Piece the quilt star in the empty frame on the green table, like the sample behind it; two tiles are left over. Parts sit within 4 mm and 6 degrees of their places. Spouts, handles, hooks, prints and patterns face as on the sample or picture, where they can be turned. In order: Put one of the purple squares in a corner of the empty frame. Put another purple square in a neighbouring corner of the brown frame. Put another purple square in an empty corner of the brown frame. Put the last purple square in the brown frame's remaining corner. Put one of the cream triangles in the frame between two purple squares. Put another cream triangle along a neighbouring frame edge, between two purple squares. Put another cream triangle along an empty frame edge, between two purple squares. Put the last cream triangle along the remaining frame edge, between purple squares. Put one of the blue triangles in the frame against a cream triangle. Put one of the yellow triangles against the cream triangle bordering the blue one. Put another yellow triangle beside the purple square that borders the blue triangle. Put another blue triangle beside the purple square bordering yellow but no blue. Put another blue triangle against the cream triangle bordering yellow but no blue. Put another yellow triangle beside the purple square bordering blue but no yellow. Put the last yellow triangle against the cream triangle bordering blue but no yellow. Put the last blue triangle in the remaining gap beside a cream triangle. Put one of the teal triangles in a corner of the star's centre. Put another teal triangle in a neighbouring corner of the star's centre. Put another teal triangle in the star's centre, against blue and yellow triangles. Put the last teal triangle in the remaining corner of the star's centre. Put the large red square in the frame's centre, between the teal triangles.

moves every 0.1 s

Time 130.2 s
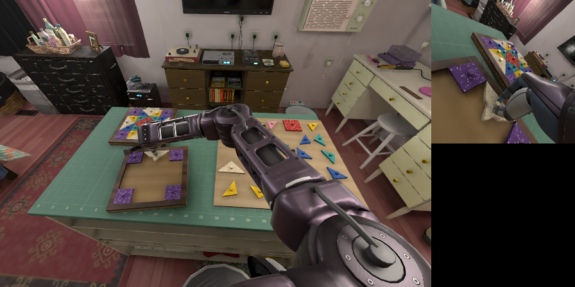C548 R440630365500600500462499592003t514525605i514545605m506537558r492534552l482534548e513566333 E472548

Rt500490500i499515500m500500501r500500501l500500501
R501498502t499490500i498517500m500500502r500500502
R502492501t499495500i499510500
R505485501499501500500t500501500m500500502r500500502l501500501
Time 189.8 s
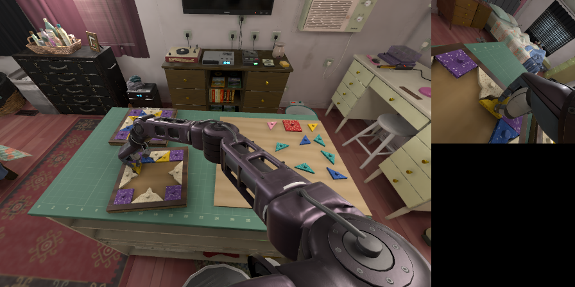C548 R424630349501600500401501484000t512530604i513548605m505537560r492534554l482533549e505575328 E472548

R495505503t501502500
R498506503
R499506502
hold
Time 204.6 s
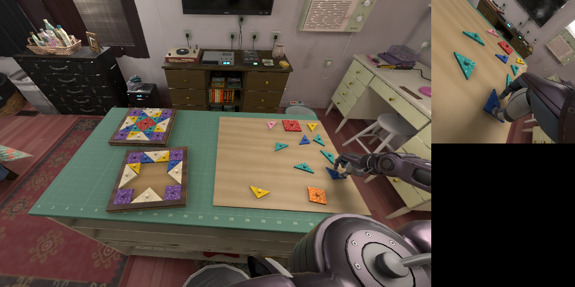C548 R616631343500600500498500600010t513523605i513555606m505536562r492534555l482533550e612552265 E472548

R500509501t500505500i501494500
Rt500505500i501494500
Rt500505500i501493500
Rt499505500i500493500
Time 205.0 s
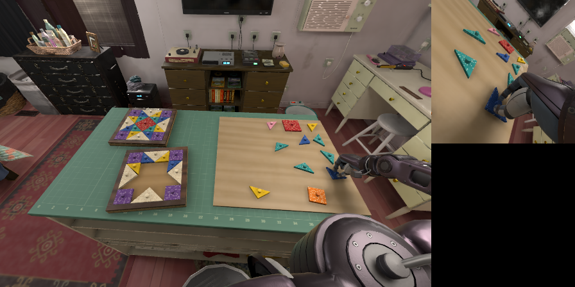C548 R616633343500600500498500600002t513528605i514549606m505536562r492534555l482533550e612553266 E472548

Rt500502499i500496499
Ri500497498m500500499r500500499l500500499
Ri500498498
R500501501i500500499m500500498
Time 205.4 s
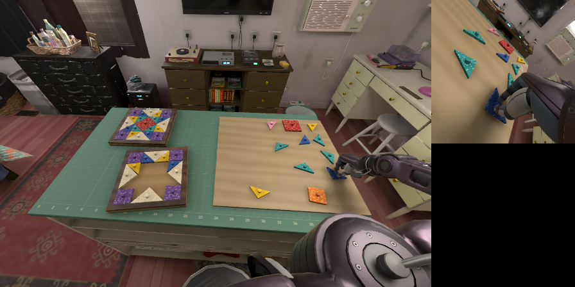C548 R616632343500600500498500600001t513528604i513547606m505536562r492534554l482533549e612552266 E472548

R500498501r500500499
R500491501
R498484501
R489477502500497500500
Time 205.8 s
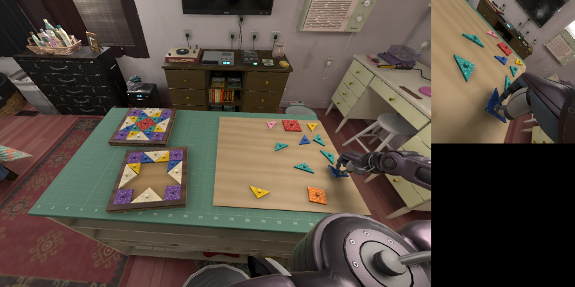C548 R615629343500600500498500600001t513528604i513548606m505536560r492534554l482533549e612551265 E472548

R476473504500493500500
R461478506500490500500e500492493
R450486507500488500500
R445494508500487501500
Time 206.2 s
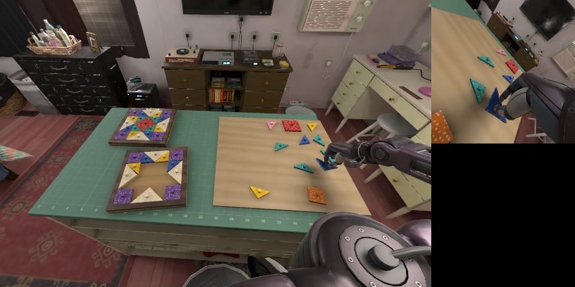C548 R598619345501600500482500598001t513528604i513548606m505536560r492534554l482533549e612547264 E472548

R443498507499486501500
R442500507499486501500
R443501506500486500500e499506516
R443502505500486500500e498509519
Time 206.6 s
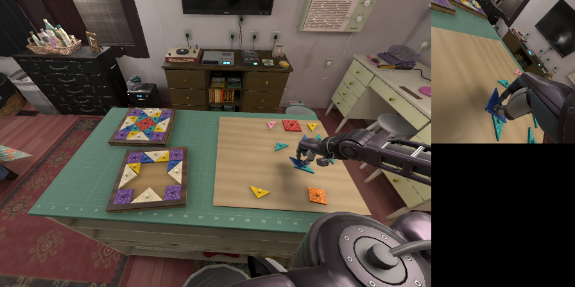C548 R574618347501600500463500593001t513528604i513548606m505536560r492534554l482533549e611547271 E472548

R444502505500486501500
R444502504499487501500
R443501504500487500500
R443501503500486500500
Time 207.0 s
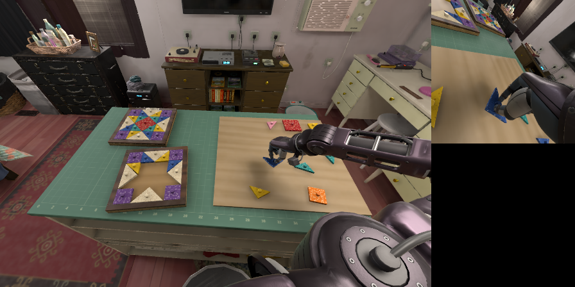C548 R550618348501600500446500584001t513528604i513548606m505536560r492534554l482533549e608550284 E472548

R444501502500486501500
R444501501500486501500
R444501500500487500500
R443501499500486500500
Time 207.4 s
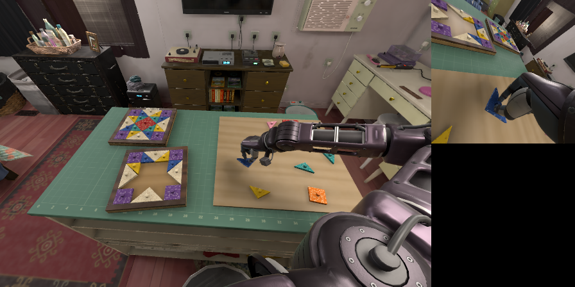C548 R526618347500600500430500571001t513528604i513548606m505536560r492534554l482533549e601552301 E472548

R444501498499486500500
R444501498499487501500e468502539
R444502497500487501500
R445501496501487500500
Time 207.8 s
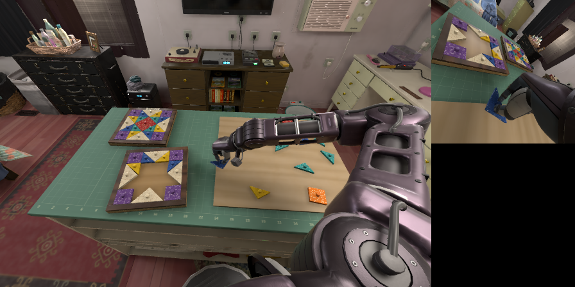C548 R506618346500600500419500558001t513528604i513548606m505536560r492534554l482533549e587554318 E472548

R445501494500486500500
R445500494500486501500
R445501494500487501500e453501526
R445501493500487500500
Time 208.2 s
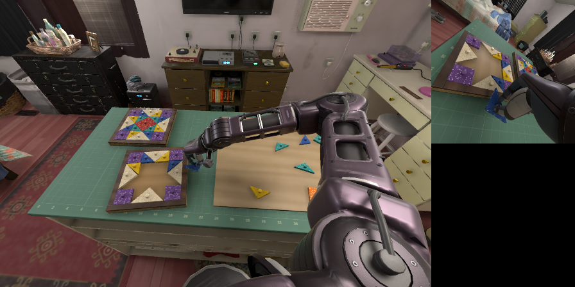C548 R479618342500600500408500539001t513528604i513548606m505536560r492534554l482533549e568556330 E472548

R444501492500486500500
R444501491500486500500
R445501491500487501500
R445501491500487501500e446497508
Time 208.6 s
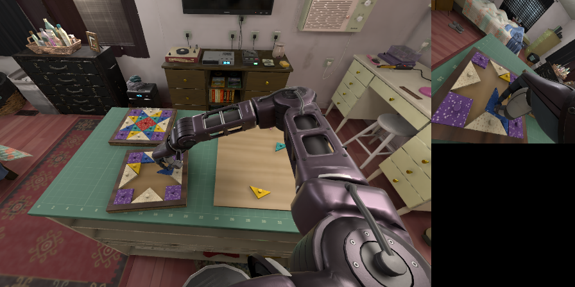C548 R456618338500600500402500520001t513528604i513548606m505536560r492534554l482533549e546557337 E472548

R445502491500487500500e445496504
R445503490500486500500
R447505490500487501500
R456510492500489501500
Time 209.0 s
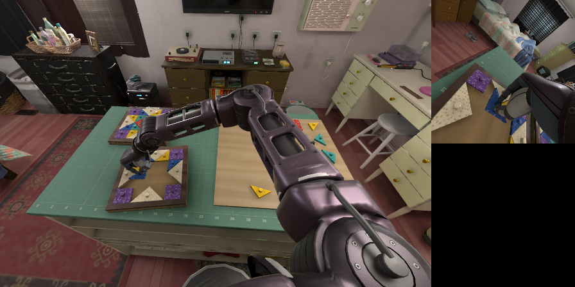C548 R434618333501600500400501501001t513528604i513548606m505536560r492534554l482533549e524556337 E472548

R465512494500492501500
R479512497500496500500
R490510499
R498507501
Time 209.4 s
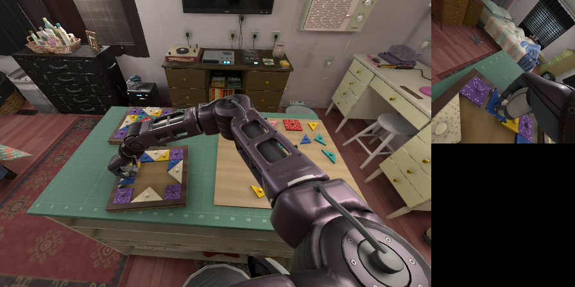C548 R426623331501600500400501496001t513528604i513548606m505536560r492534554l482533549e513560334 E472548

R500505502500500501500
hold
hold
hold
R501504502
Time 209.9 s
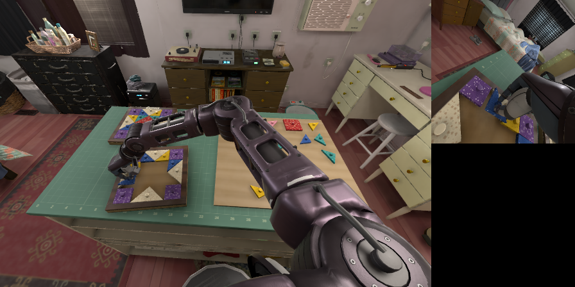C548 R426623331500600500400500495001t513528604i513548606m505536560r492534554l482533549e513561334 E472548

R501507502
R500508502
R500508502
R499508501
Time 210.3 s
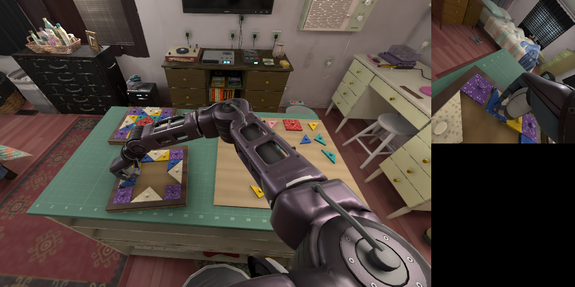C548 R426626331500600500400500496001t513528604i513548606m505536560r492534554l482533549e513563334 E472548

R499508501
R497507500
R495506500
R496505500
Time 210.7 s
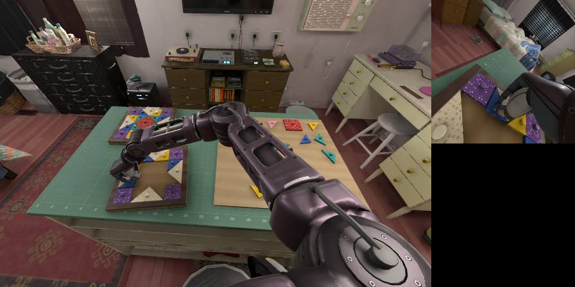C548 R424629331500600500400500495001t513528604i513548606m505536560r492534554l482533549e511565333 E472548

R498505501
hold
hold
Rt500501500
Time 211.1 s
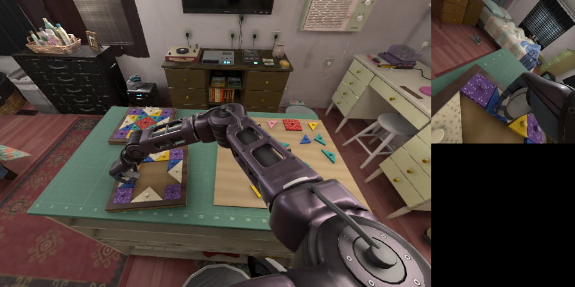C548 R424629331500600500400500495002t513528604i513548606m505536560r492534554l482533549e510565333 E472548

R501502501i500499500
Rt500499500i500501500
Rt500497500i499503500
R500501502t500495500i499505500
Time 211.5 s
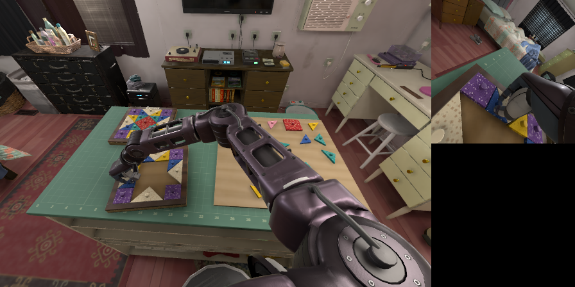C548 R424629331500600500400500496004t512526604i513550606m505536560r492534554l482533549e510565333 E472548

R500498502t500484500i499518499m500500501r500500501l500500501
R502491501t500488500i500520498
R506484501500498500500t500493500i500511499m500500502r500500501
R520480501500493500500i500502500r500500501
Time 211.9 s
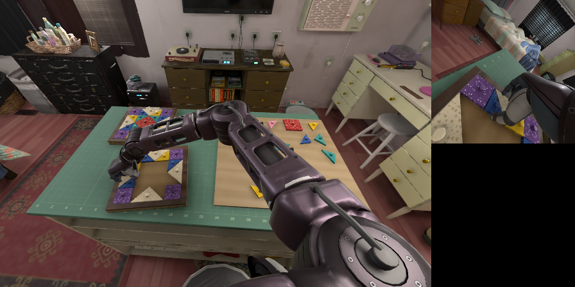C548 R425626330500600500400500495025t512514605i513567604m505536562r492534555l482533550e512563333 E472548

R536481500500488500500i500498501
R548486499499484500500
R555492498499482500500e548494507
R558497498499481499500e550498503
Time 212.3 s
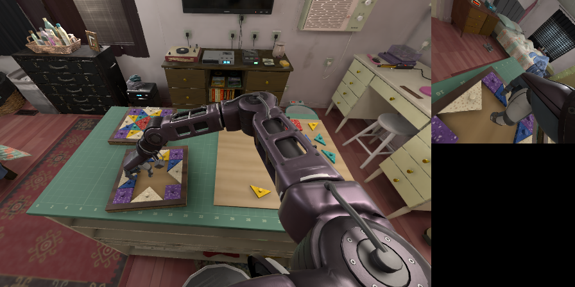C548 R443619330500600500403500474025t512514605i513566605m505536562r492534555l482533550e529560337 E472548

R558500498500481499500e548499500
R558502498499481500500e548502496
R558502499499481500500e548502493
R559501499499481499500e544500491
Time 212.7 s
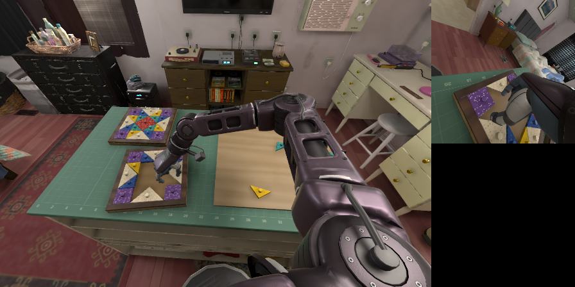C548 R467619328500600500414500450025t512514605i513566605m505536562r492534555l482533550e549561336 E472548

R558502498499481499500e542499489
R559501498499480499500
R559502498500480499500
R558503498500481500500
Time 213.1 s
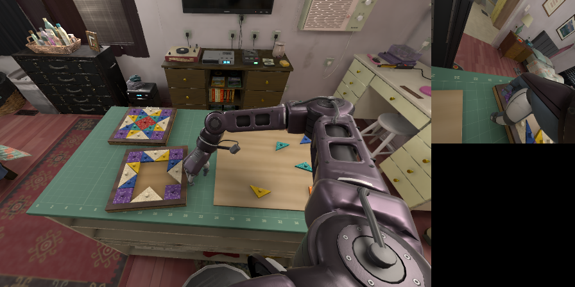C548 R490619327500600501431501428025t512514605i513566605m505536562r492534555l482533550e566560331 E472548

R557504498499482500500
R551505499499484499500
R542507499499487499500
R528508500499492499500
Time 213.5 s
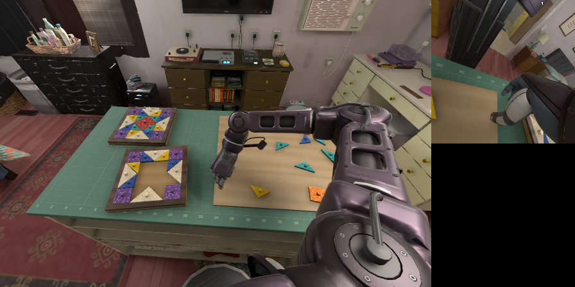C548 R511620326500600500448500414025t512514605i513566605m505536562r492534555l482533550e578559324 E472548

R516508501
R507506501
R503504501
hold
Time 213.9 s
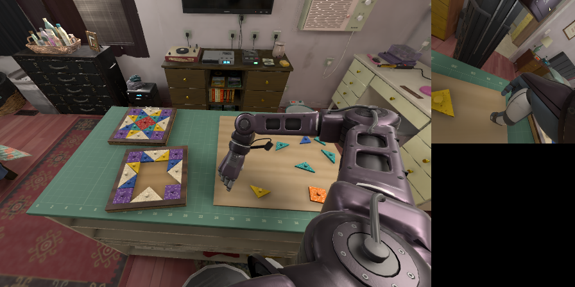C548 R515622326501600500451500413025t512514605i513566605m505536562r492534555l482533550e581559322 E472548

R501502502
hold
hold
hold
B498496500
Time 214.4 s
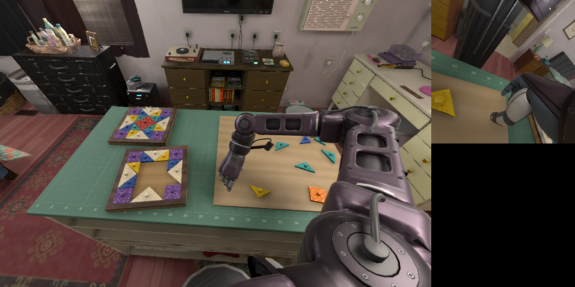C548 R515622326501600500451500413025t512514605i513566605m505536562r492534555l482533550e581560322 E472548

B491486501
B483472501
B476462501
B475459501
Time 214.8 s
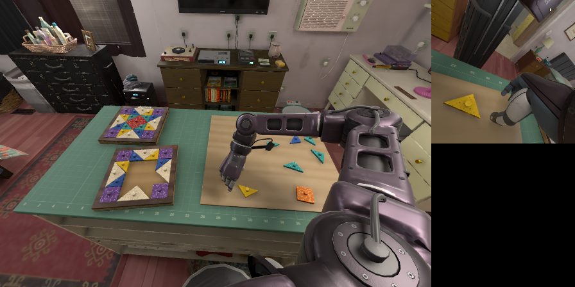C548 R517622326501600500451500413025t512514605i513566605m505536562r492534555l482533550e583559322 E472548

B478465502
B485476501
B493490500
hold
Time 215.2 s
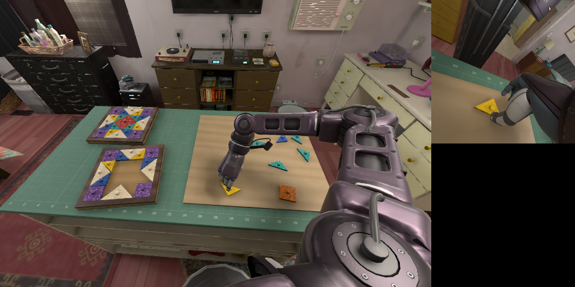C548 R514623326500600500451500413025t512514605i513566605m505536562r492534555l482533550e579560323 E472548

hold
hold
hold
hold
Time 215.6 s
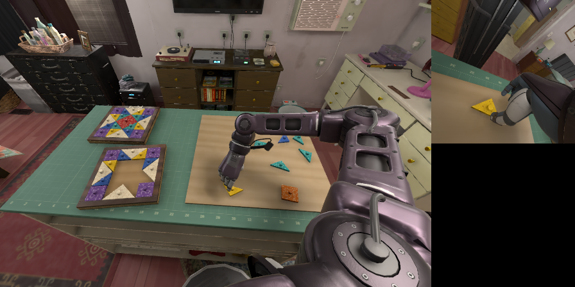C548 R515622326501600500451500413025t512514605i513566605m505536562r492534555l482533550e581560322 E472548

hold
hold
R500506502t500505500i500495500
R501512501
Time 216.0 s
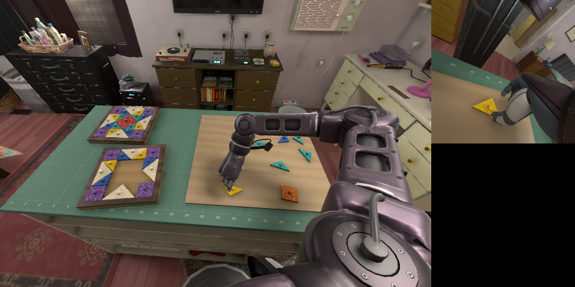C548 R515624326501600500451500413021t512516605i513563605m505536562r492534555l482533550e581560322 E472548

R501516501t500505500i500495500
R501517501t500505500i500494500
R501515501t500505500
R501512501t500505500i500494500
